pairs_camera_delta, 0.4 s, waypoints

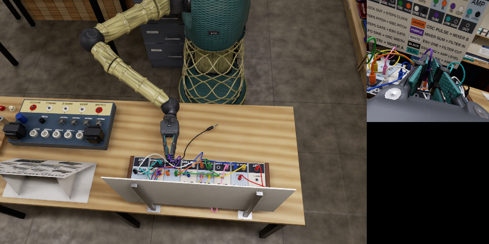R -59 134 1254, 1 89 -45, -100 4 6, 12. Base. Camera 2160, -7 -46 -88

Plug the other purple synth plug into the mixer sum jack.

position x=+4 y=+7 z=-5 rotation rx=+0.0 ry=+0.0 rz=-0.1 grip=-12 | base forward=+0 left=+0 turn_left=+0.0
